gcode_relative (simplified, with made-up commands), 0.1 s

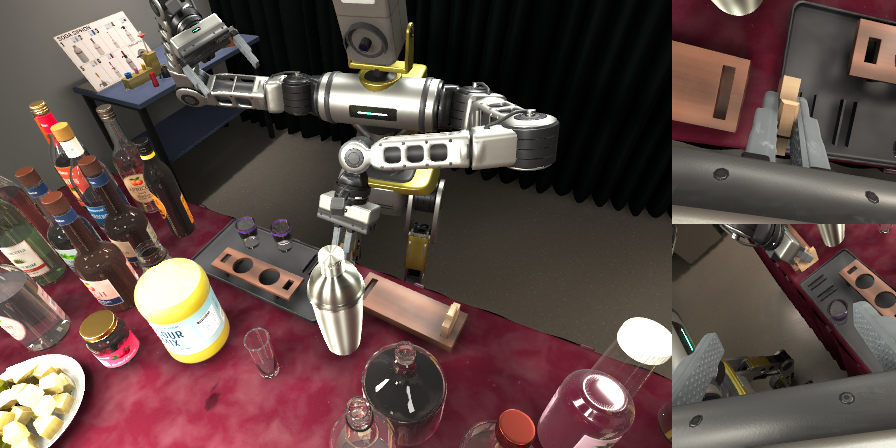R 282 -250 364, 32 75 -58, 83 -52 -21, 110. L 462 36 88, 41 -9 -91, -20 -98 0, 11. Base. Camera 965 271 694, -66 -31 -68, -35 93 -9

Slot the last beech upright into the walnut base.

T2 G91 G1 X3.3 Y13.5 Z-4.7 A0.0 B0.0 C0.0 S0.3
